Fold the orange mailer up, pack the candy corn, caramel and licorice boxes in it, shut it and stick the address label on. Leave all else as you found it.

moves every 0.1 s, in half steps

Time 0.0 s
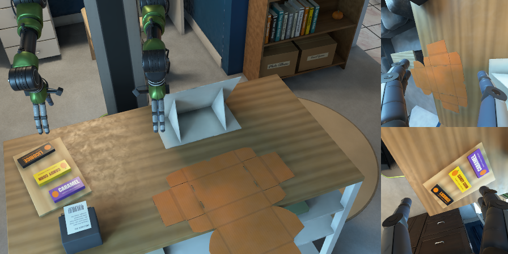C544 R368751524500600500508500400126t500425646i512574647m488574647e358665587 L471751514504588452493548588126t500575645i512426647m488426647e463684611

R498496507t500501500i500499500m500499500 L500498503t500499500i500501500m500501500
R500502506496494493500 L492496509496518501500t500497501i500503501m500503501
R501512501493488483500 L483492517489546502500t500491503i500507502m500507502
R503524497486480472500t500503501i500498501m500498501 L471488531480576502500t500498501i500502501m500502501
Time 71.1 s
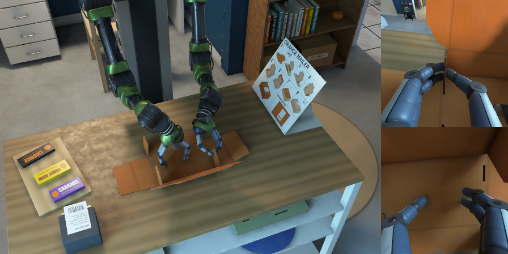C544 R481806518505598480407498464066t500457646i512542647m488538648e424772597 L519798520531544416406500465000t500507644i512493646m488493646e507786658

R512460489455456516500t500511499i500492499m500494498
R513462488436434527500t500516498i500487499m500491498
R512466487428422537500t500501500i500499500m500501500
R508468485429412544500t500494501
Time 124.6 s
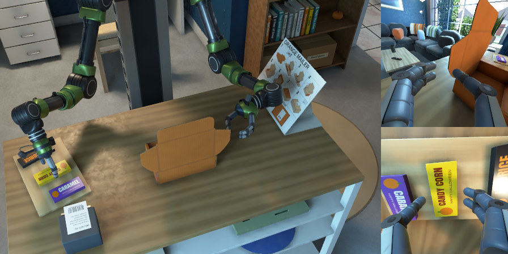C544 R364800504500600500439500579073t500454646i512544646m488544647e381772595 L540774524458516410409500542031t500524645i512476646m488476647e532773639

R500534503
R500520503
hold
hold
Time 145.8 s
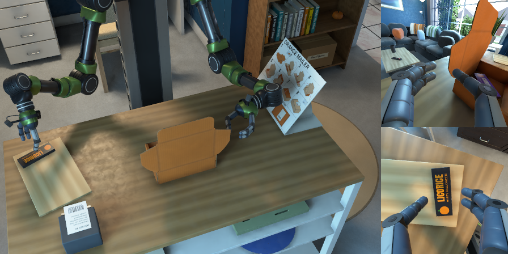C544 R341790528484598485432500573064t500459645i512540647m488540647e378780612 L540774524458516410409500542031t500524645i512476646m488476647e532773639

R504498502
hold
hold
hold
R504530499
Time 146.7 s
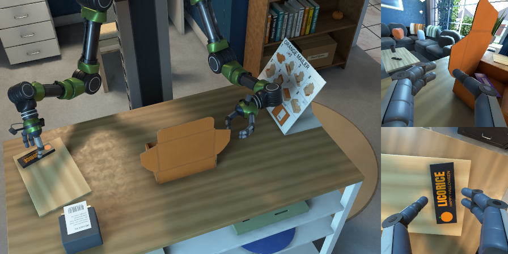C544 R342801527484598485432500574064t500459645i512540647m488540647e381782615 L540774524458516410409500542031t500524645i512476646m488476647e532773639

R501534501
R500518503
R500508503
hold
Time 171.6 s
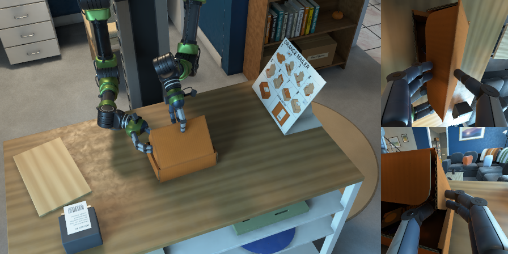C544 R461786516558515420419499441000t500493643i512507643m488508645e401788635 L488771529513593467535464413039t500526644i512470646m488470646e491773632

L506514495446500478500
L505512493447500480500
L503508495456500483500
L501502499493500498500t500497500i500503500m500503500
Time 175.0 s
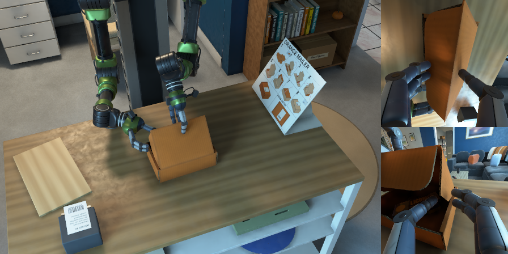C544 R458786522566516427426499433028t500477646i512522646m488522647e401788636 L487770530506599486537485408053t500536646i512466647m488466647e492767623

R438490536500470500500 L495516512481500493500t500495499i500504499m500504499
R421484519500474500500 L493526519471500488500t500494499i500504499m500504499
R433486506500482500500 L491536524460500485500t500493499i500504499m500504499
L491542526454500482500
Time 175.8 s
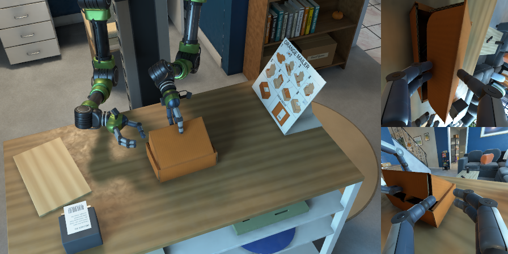C544 R446784525576516437436500423033t500474646i512525646m488525647e399788632 L485780535522582447531443424046t500532645i512469646m488469646e493782650

Lt500495499i500504500m500504500
hold
L500502503
hold
hold
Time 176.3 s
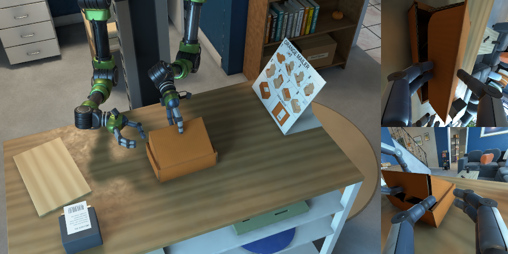C544 R446784525576516437436500423033t500474646i512525646m488525647e399788632 L485780535522581446531441425044t500532645i512470646m488470646e493783652

L498508504496500498500
L498514507493502498500
L497518508497502500500
L497516508503500503500
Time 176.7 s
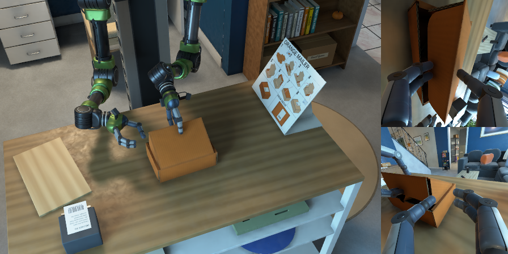C544 R446784525576516437436500423033t500474646i512525646m488525647e399788632 L485782536523580444530439426044t500532645i512470646m488470646e493784654

L497514508508500503500
L497512508512500505500
L498512507515500505500t500496500
L498510507515500505500
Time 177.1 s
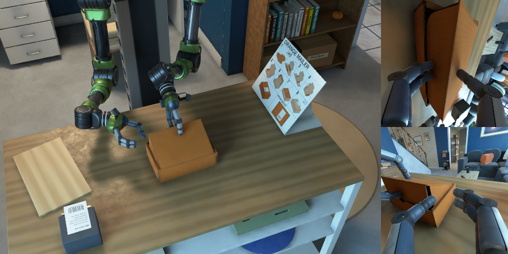C544 R446784525576516437436500423033t500474646i512525646m488525647e399788632 L485784537521583449531445423044t500531645i512470646m488470646e493784653

L498516510508500503500t500499500i500501500m500501500
L495520512t500501500i500499500m500499500
L495524515514500507500t500502500i500498500m500498500
L495518515530500513500
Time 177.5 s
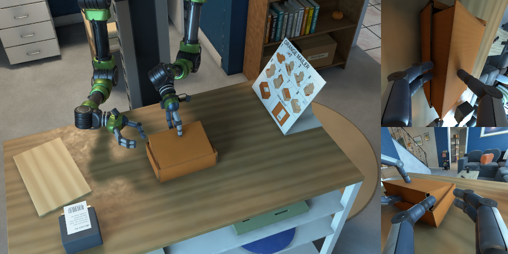C544 R446784525576516437436500423033t500474646i512525646m488525647e399788632 L484787538519586453532449420046t500534645i512470646m488470646e493784653

L496514511543500518500
L498512507548500519500i500499500m500499500
L500512506546500518500
L500510506539502517500
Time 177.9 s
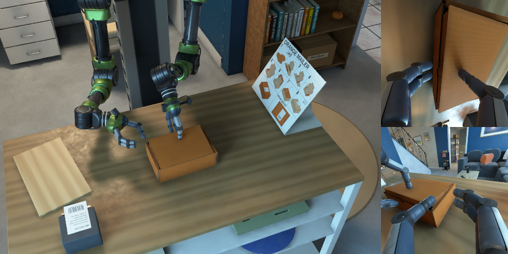C544 R446784525576516437436500423033t500474646i512525646m488525647e399788632 L483790540510597476537474411049t500535645i512469646m488469646e492780643

L500510506529502512500t500497499
L501510504519500507500
Lt500496499
L501506501
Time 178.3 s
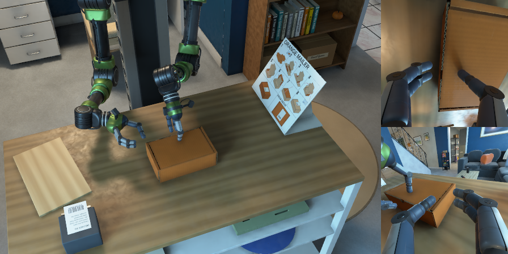C544 R446784525576516437436500423033t500474646i512525646m488525647e399788632 L483791541505599489537488408048t500534644i512469646m488469646e492777638

L501504501501500501500
L501504501501500501500t500498500
hold
L500502503t500498501
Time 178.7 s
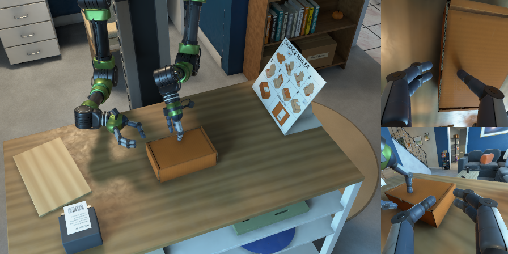C544 R446784525576516437436500423033t500474646i512525646m488525647e399788632 L483792541504599490537489408047t500533644i512469646m488469646e492777638

Lt500499501
hold
R501494501 L500500503
R501484501e500486497 L500488503e500488500
R501468501e500470497 L500472503e500470500
R500450503e500454497 L501452501i500499500m500499500e500454497
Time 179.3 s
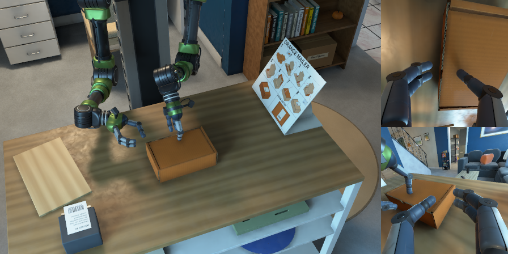C544 R446782525576516437436500423033t500474646i512525646m488525647e399786632 L483790541504599490537490408046t500532645i512469646m488469646e492775637

R501436504e500448497 L503436503t500501500e500446494
R501434504e500446497 L503434503t500502500e500444494
R501440501e500446497 L501438501i500499500m500499500e500444497
R501444501e500446497 L501442501e500444497
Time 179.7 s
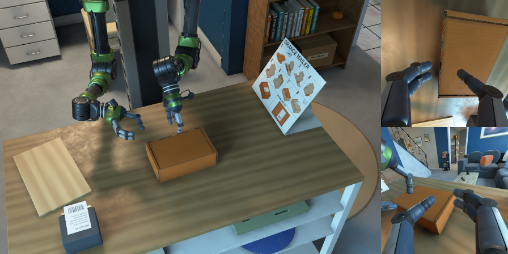C544 R446771525576516437436500423033t500474646i512525646m488525647e399777632 L483780541504599490537490408048t500533645i512468646m488468646e492766637

R501446501e500446497 L501446501t500501501e500446500
R500446503e499446499 L500448503e500446500
R501444504e500446497 L500446503e500446500
R501446504e499446499 L500446503e500446500
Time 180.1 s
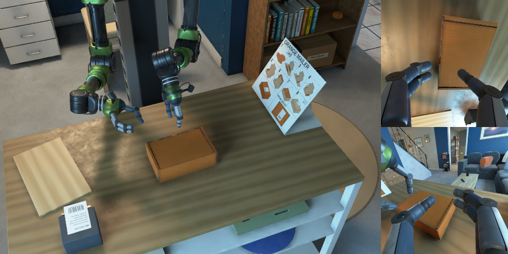C544 R446762525576516437436500423033t500474646i512525646m488525647e399768632 L483771541504599490537490408049t500534646i512468646m488468646e492757637

R501454501e500446500 L501452501e501448501
R501468501e500456500 L501468501e501458504
hold
hold
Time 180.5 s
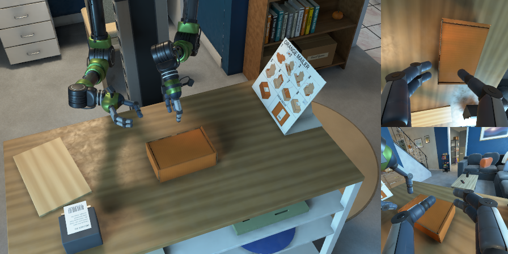C544 R446756525576516437436500423033t500474646i512525646m488525647e399761632 L483765541504599490537490408050t500534646i512468646m488468646e492749637

hold
hold
R491504492496504504500 L507498499494482527500
R480512480491510511500 L516500494488464553500t500499499
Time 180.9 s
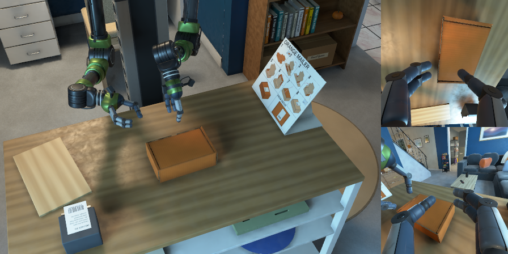C544 R445757524575516436435498424033t500474646i512525646m488525647e399761632 L483765540497599489543491410049t500534646i512468646m488468646e493749638

R472520469488516516500 L525504492484446578500t500499500
R468522464485518519500 L528506489484436591500
R466524461483518520500 L528506489485430598500
R463524461483516523500 L525508489490426600500t500499500
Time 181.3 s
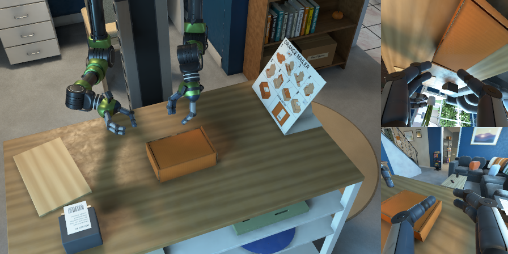C544 R440761518567518428429484431033t500474646i512525646m488525647e398760631 L486766538455585471572515432049t500533646i512467646m488467646e501753643

R463526461483516523500t500501500 L523508490492426600500i500501501m500501501
R461526459484516525500 L522510489497424599500i500500501m500500501
R461526459484516525500 L522508489500424599500i500501500m500501500
R463526458483514526500t500501500m500499500 L519510488504424598500t500499500
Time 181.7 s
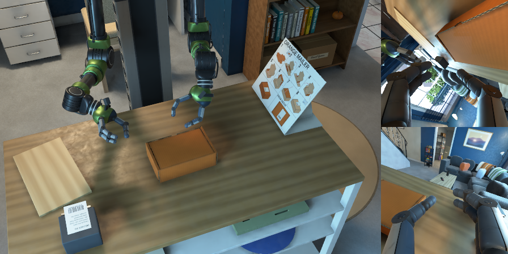C544 R433766510557519420427468440032t500475646i512525646m488525647e398760629 L489767535434550444574558465047t500533646i512468647m488468647e506757652

R464526460483514526500i500499500 L519510488507424598500i500501500m500501500
R464524460483512529500 L516510488511424597500
R461524459483512529500 L515508490514424597500i500501500m500501500
R461526459484510530500t500499500 L515508490517426597500
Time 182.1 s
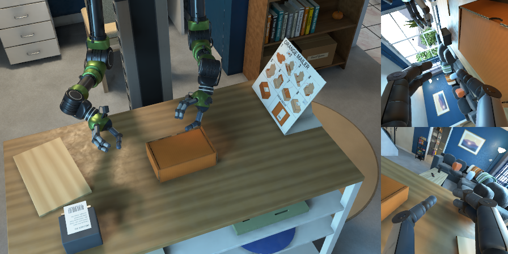C544 R426770502549519415430451449031t500476646i512524646m488524647e397760627 L492768532446519418538592496046t500532646i512469647m488469647e506759661

R461526459484508530500 L513508488521426599500
R461526459484506530500t500499500 L512506487524426599500t500499500
R463524458484506530500t500501500 L511506488528428598500i500501500m500501500
R464526460485506532500t500501500 L512504487529428597500
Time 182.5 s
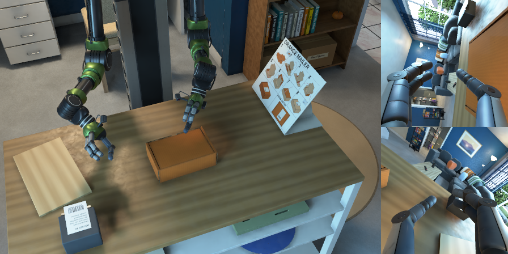C544 R420775495542519411438434457031t500475646i512524646m488524647e397759623 L494769529478509403479597514045t500531646i512469647m488469647e505760666

R463526458485506532500 L512502487532430597500i500501500m500501500
R464524462485504532500 L511502488533436591500
R475516474490502522500 L508500491524456567500
R487508488495500512500 L504500496513476536500
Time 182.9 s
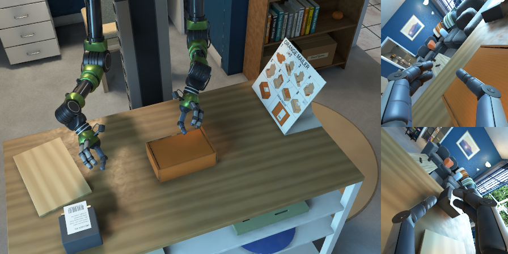C544 R414779489538518409449422463031t500476646i512524646m488524647e396758619 L497769526504521402433573513044t500531646i512470647m488470647e504760664

hold
hold
hold
hold
hold
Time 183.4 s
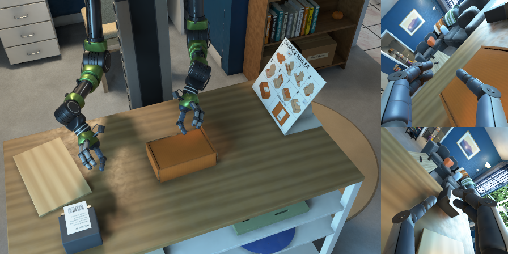C544 R414779489538518409450422463031t500476646i512524646m488524647e396758619 L497770526506523403430571512044t500531646i512470647m488470647e504760664

R488506487495500512500 L504498496512480532500t500499500i500501500m500501500
R476516473490500522500t500501500 L509498489526458563500
R466522461488500532500t500501500i500499500m500499500 L512498484537444587500
R461526459487498533500t500499500 L514498482542440596500t500499500i500501500m500501500
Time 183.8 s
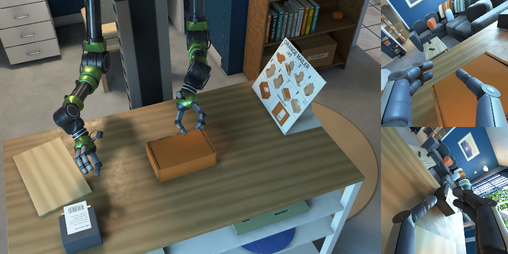C544 R410782484536518408460414467030t500476645i512523646m488523647e395757616 L499770524516540410409541502043t500530646i512471647m488471647e504759660

R460526458486498536500t500499500 L514500482545442599500
R461524459486496536500 L517498483546442601500t500499500
R461524459488496538500 L518498481549446601500
R463524458489496536500t500501500 L519498483550448602500t500499500i500501500m500501500
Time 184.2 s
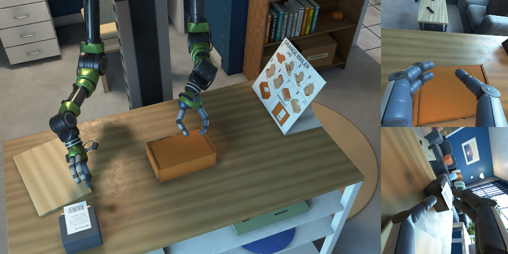C544 R403787476534518408480406474030t500475646i512523646m488523647e394754609 L501771521510571431404487473041t500529646i512471647m488471647e506756650

R463526458491494538500 L521500481550450602500
R464524460491492538500 L522500483550454602500
R465520464491492535500 L521500484547460592500
R471518470493494528500 L519500488540466579500
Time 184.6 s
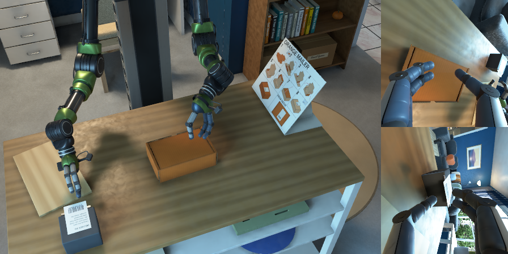C544 R397792469535520408501402479029t500476645i512523646m488523647e392751602 L504772518479586453434452442040t500529646i512472647m488472647e511751639

R481510482496496520500 L512498495526478554500
hold
R497500500 L501498501
hold
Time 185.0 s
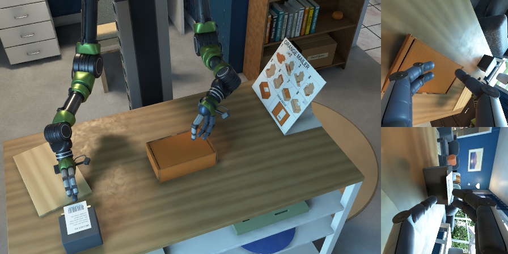C544 R395793467535521409508402480029t500476645i512523646m488523647e392749599 L505772518467585458448447433040t500529646i512472647m488472647e514749636

hold
hold
R507498486t500501500i500499500m500499500
R512496474i500501500m500499500
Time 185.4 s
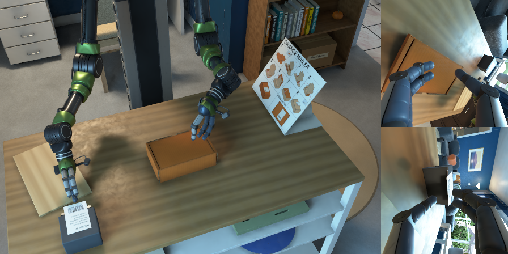C544 R395793466534521409508402480028t500477645i512522646m488522647e392749598 L505772518467585458448447433040t500529646i512472647m488472647e514749636

R517496461t500504499i500497499m500497499
R518498460t500503500i500497500m500497500
R517498461t500502500i500498500m500498500
R513498467t500507498i500495499m500494499
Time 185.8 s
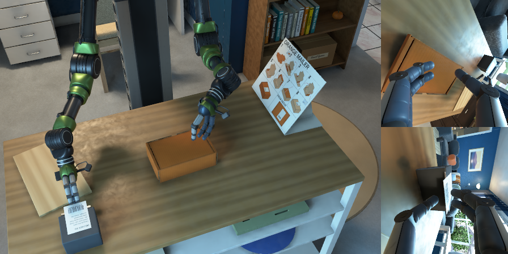C544 R398793459535521409507402480023t500480645i512520646m488520646e392744591 L505772518467585458448447433040t500529646i512472647m488472647e514749636

R508496479t500502500i500499500m500499500
Rt500507498i500495499m500495499
R503496500t500497501i500500501m500501501
Rt500501501i500498501m500498501
Rt500502502i500497501m500497501
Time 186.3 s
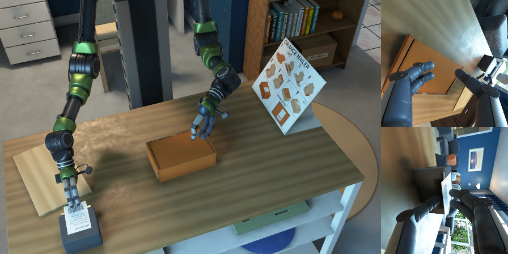C544 R399793457534521409508402480017t500483645i512517646m488517646e392741587 L505772518467585458448447433040t500529646i512472647m488472647e514749636

Rt500503501i500496500m500495500
Rt500505500i500495500m500495500
Rt500506500i500495500m500495500
Rt500506500i500495500m500495500
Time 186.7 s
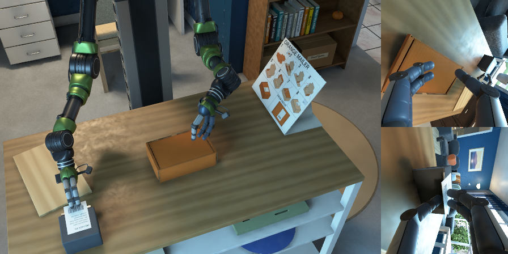C544 R399793457534521409508402480006t500489646i512512647m488511647e392741587 L505772518467585458448447433040t500529646i512472647m488472647e514749636

Rt500505500i500495500m500494500
Rt500504500i500495500m500494500
Ri500495500m500499500
Rt500507497i500496498m500495497
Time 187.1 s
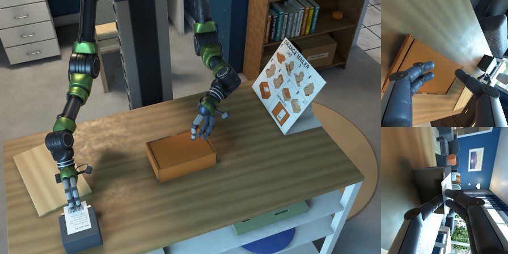C544 R399793457534521409508402480000t500492647i512508647m488508648e392741588 L505772518467585458448447433040t500529646i512472647m488472647e514749636

Rt500513493i500492495m500490495
Rt500517490i500488493m500487493
Rt500515491i500488494
Rt500514492m500487494
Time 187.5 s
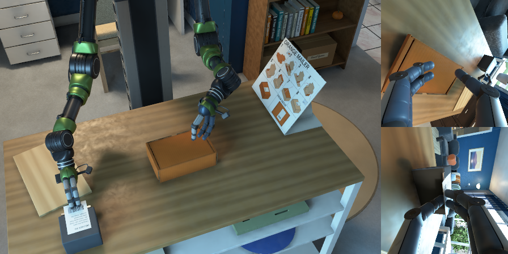C544 R399793456534521408508402480000t500495645i512508646m488508646e392741587 L505772518467585458448447433040t500529646i512472647m488472647e514749636

hold
R501492504t500513493
R501482504
R503466500
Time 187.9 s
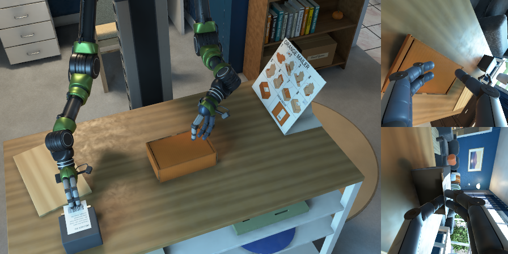C544 R399792456534521408508402480000t500495644i512507646m488507646e392741587 L505772518467585458448447433040t500529646i512472647m488472647e514749636

R503452497
R505438490
R508432482
R511428477
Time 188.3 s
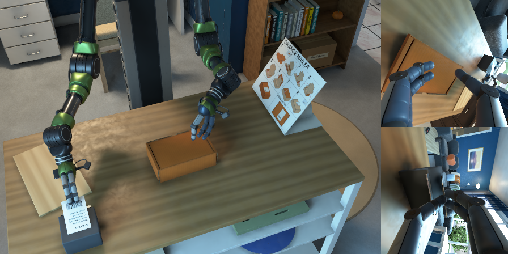C544 R399784455534521409508402480000t500495644i512507646m488507646e392741587 L505772518467585458448447433040t500529646i512472647m488472647e514749636

R512426474
R510428478
R507430483
R505446490
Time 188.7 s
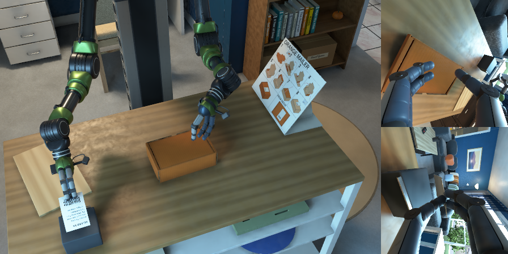C544 R401772450534521409508402480000t500495644i512507646m488507646e393739584 L505772518467585458448447433040t500529646i512472647m488472647e514749636

R503466497
hold
R501494501
hold
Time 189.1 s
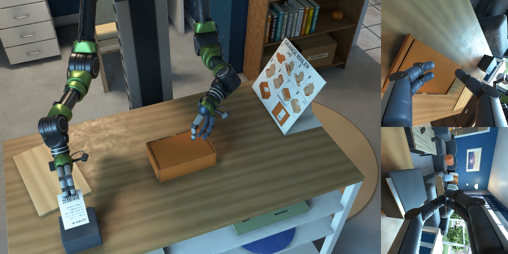C544 R401768450534521409508402480000t500495644i512507646m488507646e393738584 L505772518467585458448447433040t500529646i512472647m488472647e514749636

hold
hold
hold
R501496504
hold
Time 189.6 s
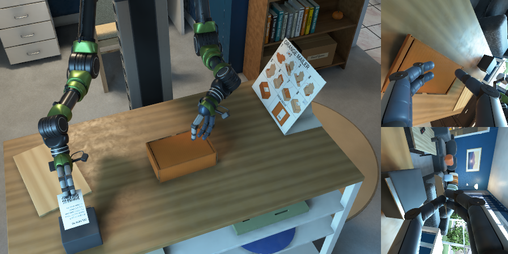C544 R401768450534521409508402480000t500495644i512507646m488507646e393738584 L505772518467585458448447433040t500529646i512472647m488472647e514749636

hold
hold
R531498532
R560500562501500501500
R591502591504500502500
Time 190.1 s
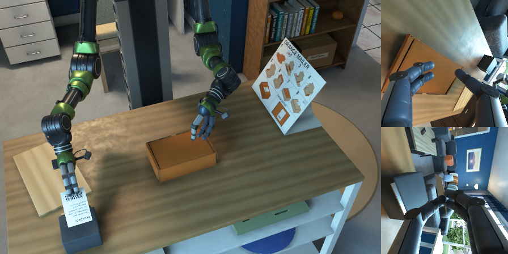C544 R405768453534522409508402480000t500495644i512507646m488507646e395742588 L505772517467585458448447433040t500529646i512472647m488472647e514749636

R604498603504500502500
R611498607504498502500t500512494i500488494
R611500610504498502500
R611500610504498502500
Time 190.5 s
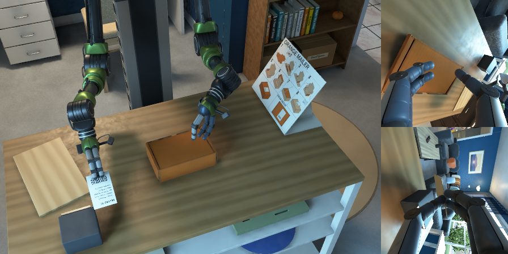C544 R423768471534525409509403477000t500495644i512507646m488507646e402751603 L505772518467585458448447433040t500529646i512472647m488472647e514749636

R612500612504498502500
R612500612504498502500
R612500612504498502500 L501498504
R611502610504498502500
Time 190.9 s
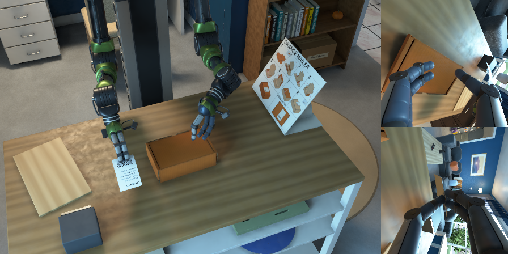C544 R442769489534528410510404474000t500495644i512507646m488507646e406757617 L505772518467585458448447433040t500529646i512472647m488472647e514749636

R611504610504498502500
R611506607504498502500
R610508609506498500500
R610510609506498500500
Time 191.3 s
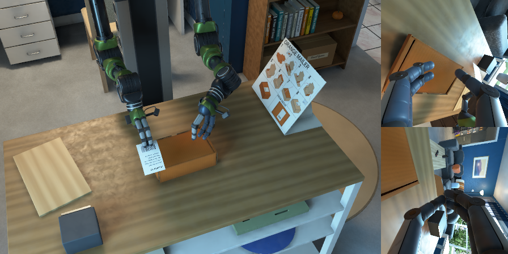C544 R461770508535531411512405472000t500495644i512507646m488507646e408759628 L505772518467585458448447433040t500529646i512472647m488472647e514749636

R608514607506498500500
R599516600504496502500
R585514585
R555510556
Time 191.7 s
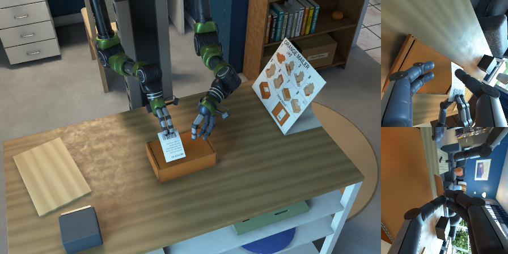C544 R478773525535533413513406469000t500495644i512507646m488507646e409760634 L505772518467585458448447433040t500529646i512472647m488472647e514749636

hold
R506502510
R500500503
hold
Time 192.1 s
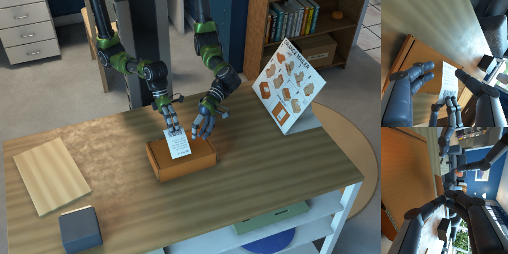C544 R481774528536534413513406469000t500495644i512507646m488507646e409760635 L505772518467585458448447433040t500529646i512472647m488472647e514749636

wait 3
Rt500511495i500487494m500487494
hold
R499500501
hold
hold
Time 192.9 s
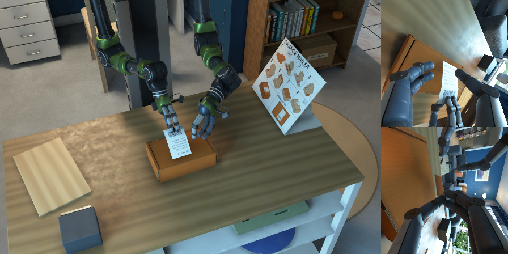C544 R481774528536534413513406469000t500495644i512507646m488507646e409760634 L505772518467585458448447433040t500529646i512472647m488472647e514749636

R500518503503500500500 L483500496
R500534503505500503500 L464502489
R498536504511500504500 L444504482
R498526507515500505500 L435506478
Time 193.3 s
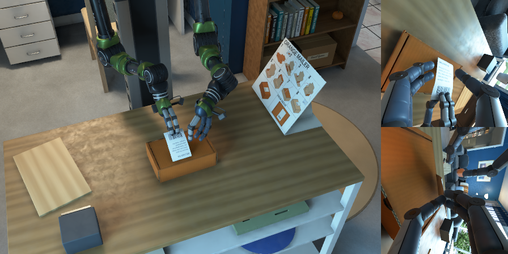C544 R481778528535536414514407466000t500495644i512507646m488507646e409760634 L500772516467585458448447433040t500529646i512472647m488472647e512748635

R497518508519500507500 L428506476
R496518511522500510500 L426510477
R496520511526500512500 L435524480
R496518511526500512500 L450544486
